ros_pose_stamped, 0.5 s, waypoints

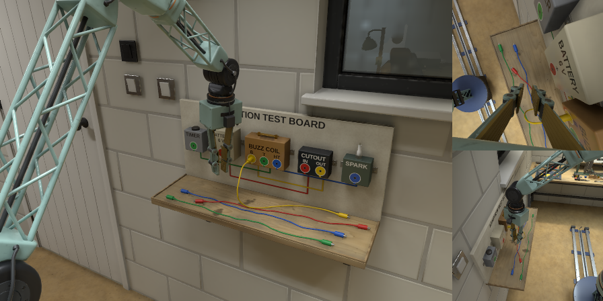R 799 -27 151, 3 7 -100, 90 -44 -1, 24. Camera -186 -646 706, 79 47 -39, 50 -86 -3
pose: {position: {x: 0.7986, y: -0.0275, z: 0.1508}, orientation: {x: -0.849, y: -0.526, z: -0.031, w: 0.025}}
gripper: {position: 0.0236}

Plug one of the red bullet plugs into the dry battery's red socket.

pose: {position: {x: 0.7802, y: 0.0122, z: 0.1061}, orientation: {x: -0.655, y: -0.754, z: -0.022, w: 0.041}}
